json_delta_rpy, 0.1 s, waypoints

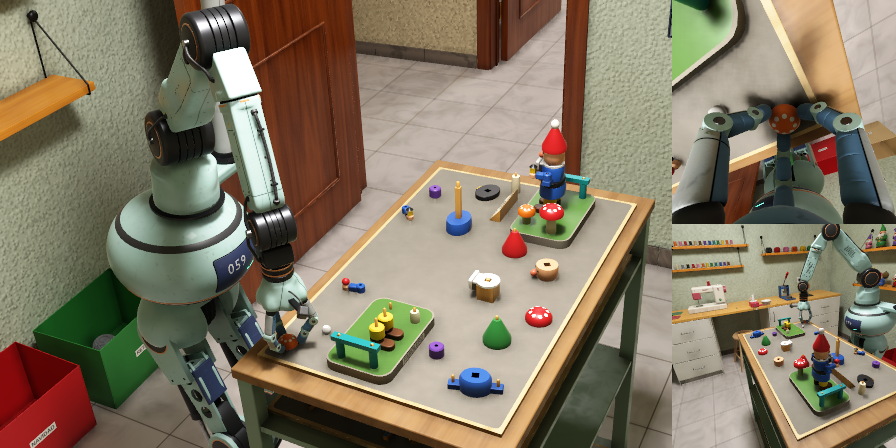R 352 -203 31, 0 0 -100, -86 -51 0, 34, tips 0 -25 146, 22 12 147, -22 12 147. Base. Camera 1229 -1314 1126, -47 71 -52, 86 51 -9

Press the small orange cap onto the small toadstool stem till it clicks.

{"arm": {"position": {"x": 18.4, "y": 34.0, "z": 42.9}, "rotation": {"roll": 0.2, "pitch": -0.4, "yaw": -0.5}, "grip": 0.14, "thumb": {"thumb_x": 0.0, "thumb_y": 3.4, "thumb_z": -1.2}, "index": {"index_x": -4.9, "index_y": -2.0, "index_z": -1.8}, "middle": {"middle_x": 5.0, "middle_y": -2.8, "middle_z": -1.9}}, "base": {"forward": 0.4, "left": -0.1, "turn_left": 0.0}}
